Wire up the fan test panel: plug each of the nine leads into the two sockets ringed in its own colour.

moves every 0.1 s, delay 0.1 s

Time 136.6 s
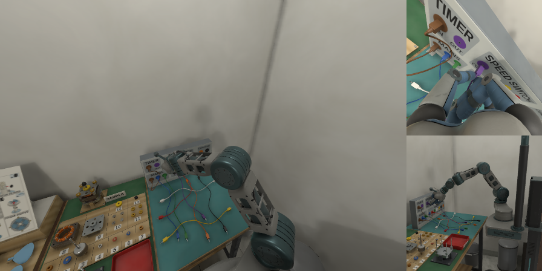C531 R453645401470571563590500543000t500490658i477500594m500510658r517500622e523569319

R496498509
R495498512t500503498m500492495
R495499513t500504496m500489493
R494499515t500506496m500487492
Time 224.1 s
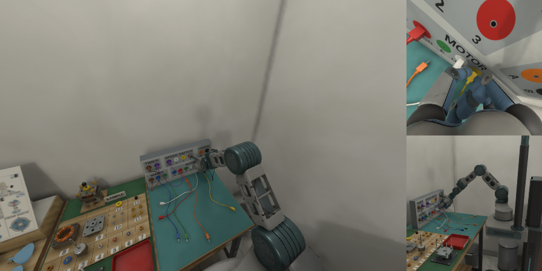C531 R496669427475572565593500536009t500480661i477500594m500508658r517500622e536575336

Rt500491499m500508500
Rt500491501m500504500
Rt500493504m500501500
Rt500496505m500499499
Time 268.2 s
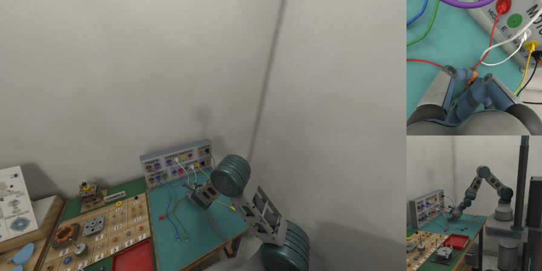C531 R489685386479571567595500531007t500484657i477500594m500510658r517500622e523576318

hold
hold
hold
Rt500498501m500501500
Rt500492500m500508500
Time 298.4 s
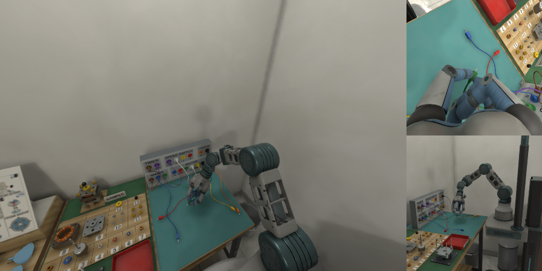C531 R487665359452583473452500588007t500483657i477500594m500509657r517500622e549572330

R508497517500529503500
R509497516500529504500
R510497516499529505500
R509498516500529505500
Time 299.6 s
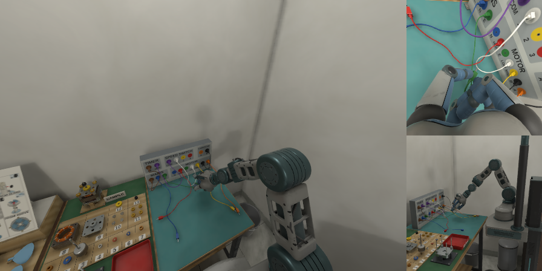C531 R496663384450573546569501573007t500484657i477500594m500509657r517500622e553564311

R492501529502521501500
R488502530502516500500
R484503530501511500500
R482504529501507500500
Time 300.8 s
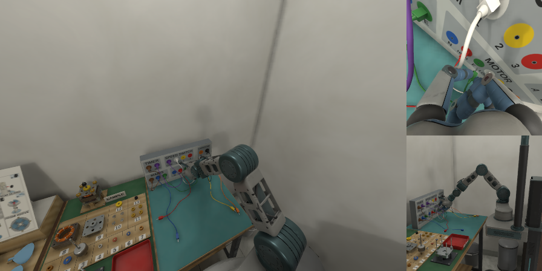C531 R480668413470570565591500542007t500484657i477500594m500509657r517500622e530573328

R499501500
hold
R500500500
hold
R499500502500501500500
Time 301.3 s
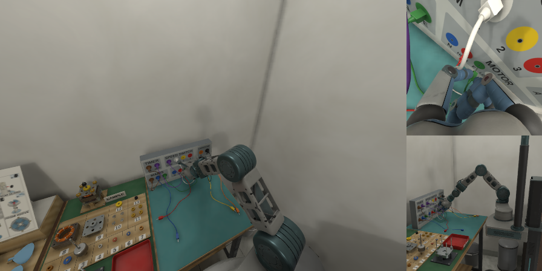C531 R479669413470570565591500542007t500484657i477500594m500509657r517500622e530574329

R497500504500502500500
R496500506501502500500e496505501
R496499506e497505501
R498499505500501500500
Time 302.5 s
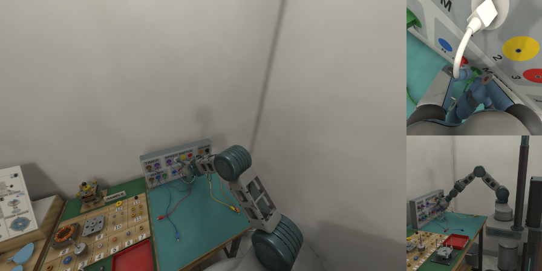C531 R476669418472570566592500539007t500484657i477500594m500509657r517500622e527576331

hold
Rt500492500m500508500
R499500503t500489500
Rt500486500m500508500
Rt500496500m500508500
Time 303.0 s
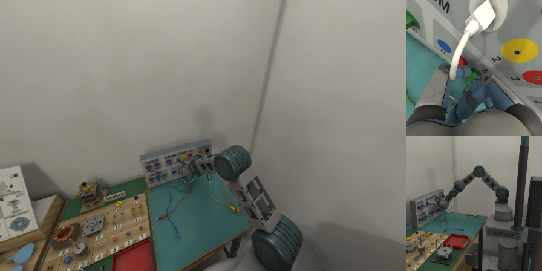C531 R476669418472570566592500539020t500476657i477500594m500515657r517500622e527576331

Rt500503501m500503501
Rt500510502m500500501
Rt500506501
Rt500502500
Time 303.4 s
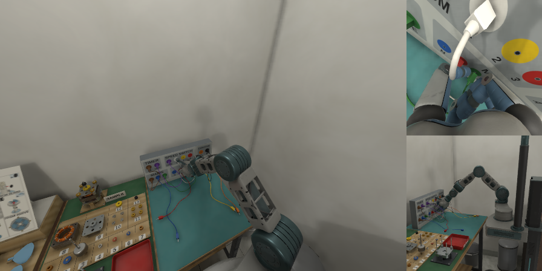C531 R476669418472570566592500539021t500479658i477500594m500519658r517500622e527576331

hold
Rt500498500
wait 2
R501501498500499500500
R501502495
R502503491500498500500
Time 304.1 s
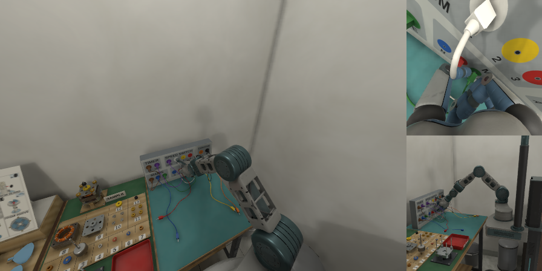C531 R476669418472570566592500539021t500478658i477500594m500518658r517500622e527576331

R503503489499497500500
R503503490
R502502493
R501502496500499499500
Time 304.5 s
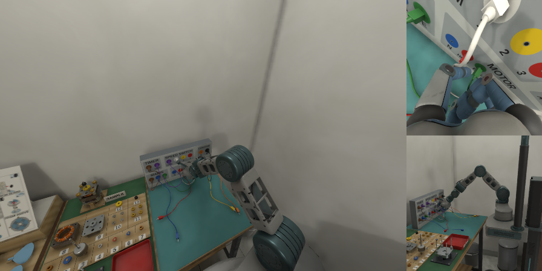C531 R477670414470570564591500542021t500478658i477500594m500518658r517500622e528575330

hold
hold
hold
Rt500511499m500491499
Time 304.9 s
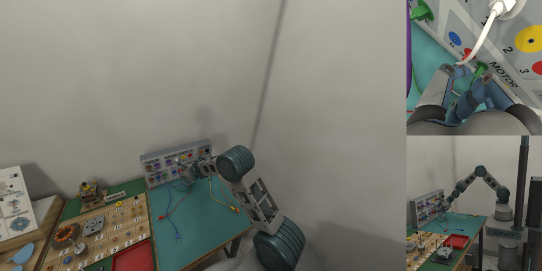C531 R478670413470571564590500543021t500478658i477500594m500518658r517500622e529575329

Rt500514499m500489498
Rm500489497
hold
Rt500505499m500492497
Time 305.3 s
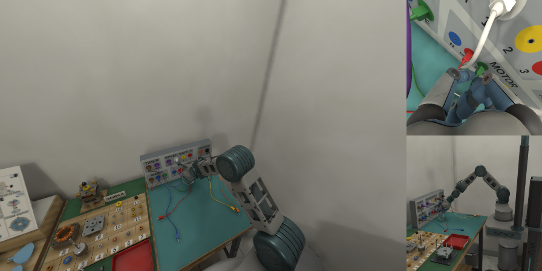C531 R478670413470571564590500543001t500490658i477500594m500510657r517500622e529575329

Rt500507497m500488494
Rt500508496m500484492
Rt500510494m500483489
Rt500511493
Rt500512491m500483489
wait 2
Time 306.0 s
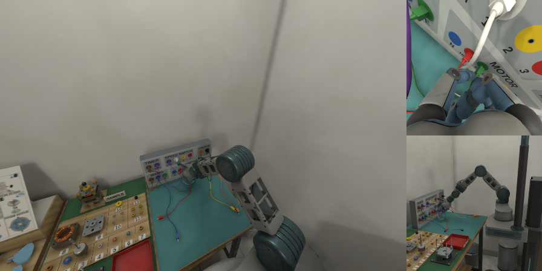C531 R478670413470571564590500543000t500490657i477500594m500509656r517500622e529575329

hold
R498499503
R496498507
R495498510
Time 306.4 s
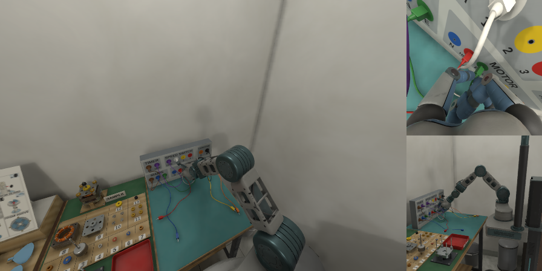C531 R477670414470571564590500543000t500489657i477500594m500508656r517500622e528575330

R495498513t500505501m500495498
R493499514t500507500m500492496
R492497515t500509499m500489495
R494498513t500511497m500486493
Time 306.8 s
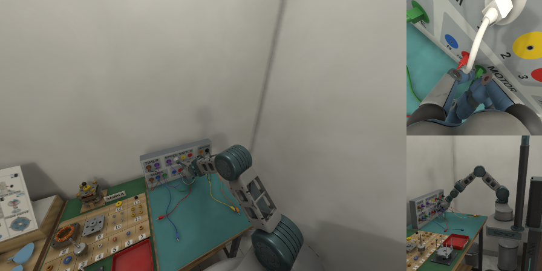C531 R476670416470572563590499543001t500491658i477500594m500511657r517500622e527576332

Rt500511494m500485492
Rt500511493m500483491
hold
R495498513
hold
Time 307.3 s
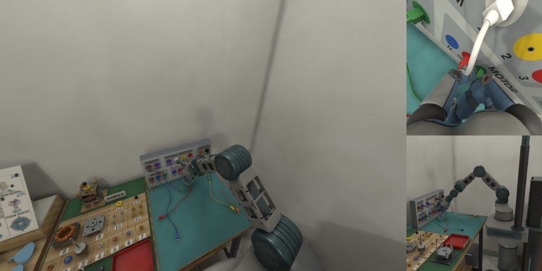C531 R476670417470572563590499543000t500492658i477500594m500511657r517500622e527576333

Rt500489499m500508500
hold
Rt500489498m500508500
Rt500487499m500507500
Rt500491502m500504501
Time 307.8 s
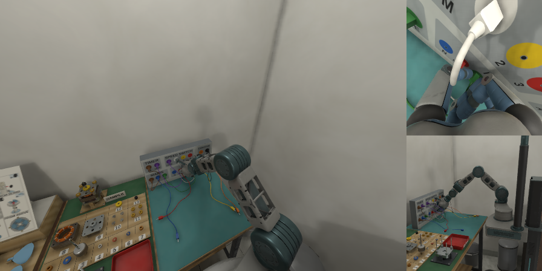C531 R475670419470571564590500543015t500482656i477500594m500517657r517500622e527577333

Rt500491505m500500501
Rt500495507m500498502
Rt500500505m500496502
Rt500501504m500498500
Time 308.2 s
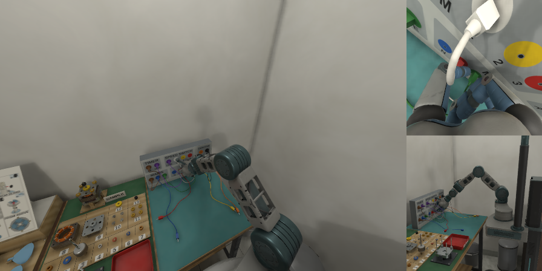C531 R475669419470570564590500543024t500476658i477500594m500519658r517500622e527577333

Rt500502502
Rt500501499m500501499
Rt500500496
Rt500492497
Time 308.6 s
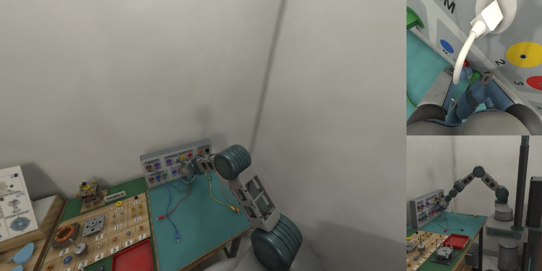C531 R475670419469571564590500543017t500480661i477500594m500516658r517500622e527577333

Rt500489497
Rt500490497
Rt500492500
Rt500497504
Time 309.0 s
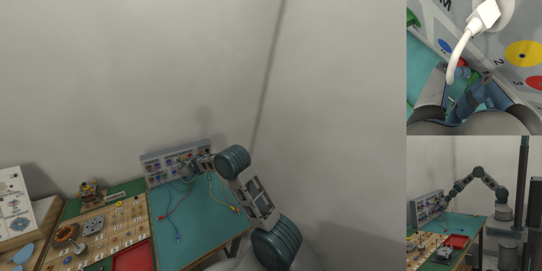C531 R475670419470570564590500543023t500475655i477500594m500517657r517500622e527577333

Rt500505504m500501500
R498500497t500511502
R501497495t500511502
R506490490
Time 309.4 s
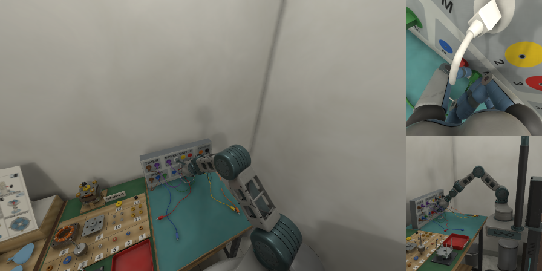C531 R475670419470571564590500543019t500480657i477500594m500518657r517500622e527577333

R510484483t500497501
R514479477t500491499
R517474471t500492499
R520471467
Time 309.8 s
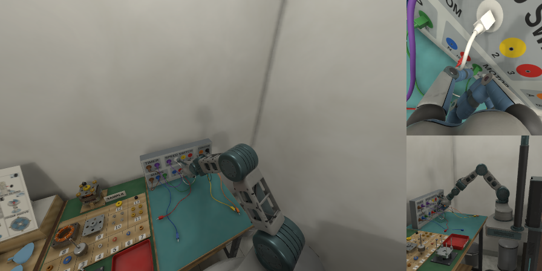C531 R479664412470570564590500543017t500482658i477500594m500518657r517500622e531571326

R522470465
R522471463499499500500
R520473460498498500500
R515478458498494499500
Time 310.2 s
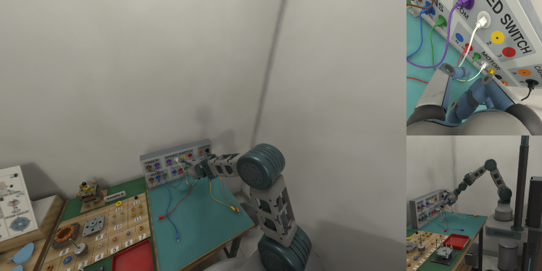C531 R487652398469570564590500543021t500478658i477500594m500518657r517500622e543562311

R510484456497490498500
R503492457497485498500
R496500461496479498500
R489510468496475497500
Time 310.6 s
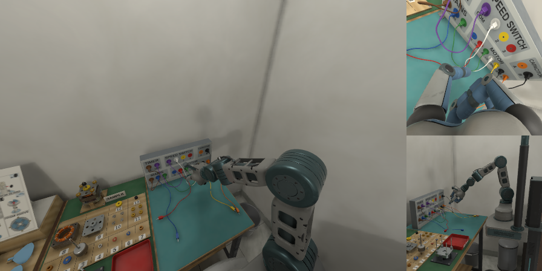C531 R491645380462573558584500555021t500478658i477500594m500518657r517500622e554557297

R484516476497472497500
R480520481497470497500
R479521484498469498500
R478521485498468498500
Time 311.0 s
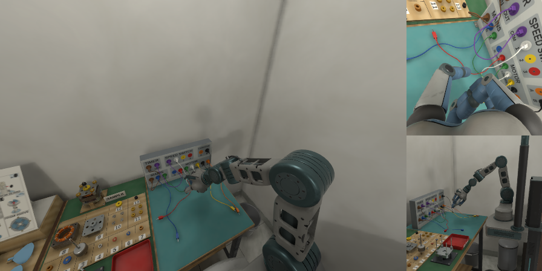C531 R485650368448577537557499582021t500478658i477500594m500518657r517500622e555557300

R478520485498468498500
R478521485499469497500
R478522485499469497500
R478520486500471497500e481520531
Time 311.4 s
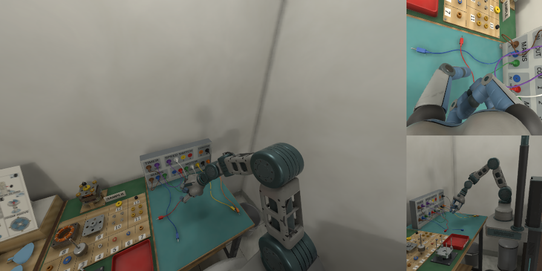C531 R476659361440579510516500599021t500478658i477500594m500518657r517500622e549561314

R481517488500475498500
R486513489500481499500
R490509493500487499500
R494505497500492499500
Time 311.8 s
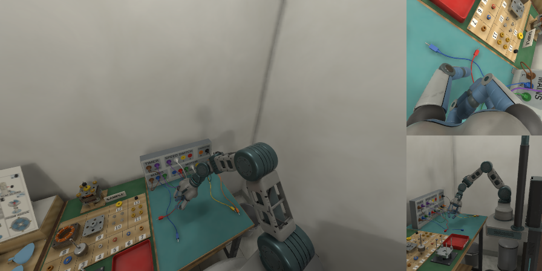C531 R468667355443581488479500598021t500478658i477500594m500518657r517500622e541569325

R498502498
hold
R500500500
hold
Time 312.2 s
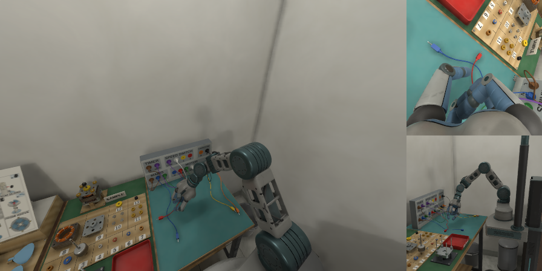C531 R467669354445582484472500596021t500478658i477500594m500518657r517500622e539570327

R499500500
R494503499500500502500
R487507497499499504500
R478513494498498506500
R471519492497498508500
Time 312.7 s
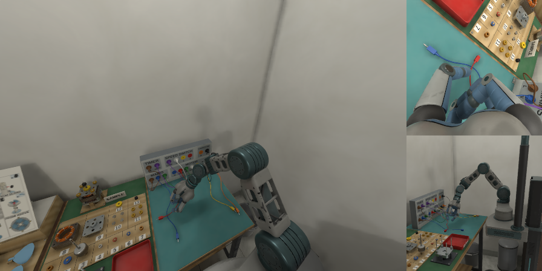C531 R463670353442580483472500596021t500478658i477500594m500518657r517500622e538571328

R468523491497498509500
R470525492498498508500
R478524494499499506500
R486522496
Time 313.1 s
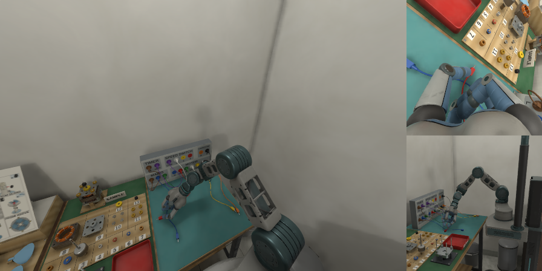C531 R450680350435572478468500595021t500478658i477500594m500518657r517500622e529579336

R494516498500500502500
R498510499
R500504500
hold
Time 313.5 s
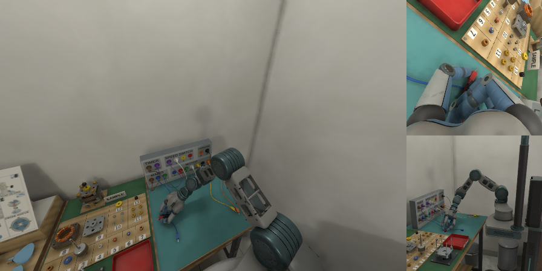C531 R448686349433571478468500595021t500478658i477500594m500518657r517500622e525585339

hold
Rt500502500m500498501
Rt500507500m500491500
Rm500491499
Rm500492498
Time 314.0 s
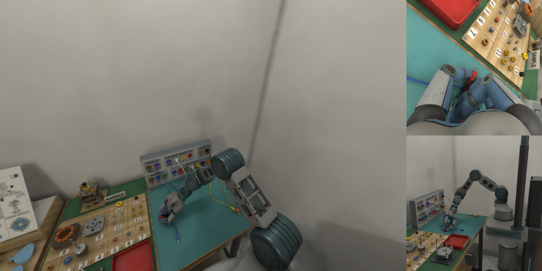C531 R448686349433571478468500595013t500482658i477500594m500513658r517500622e525585340

Rm500494498
Rt500503499m500491497
Rt500504498m500489495
Rt500505497m500487493
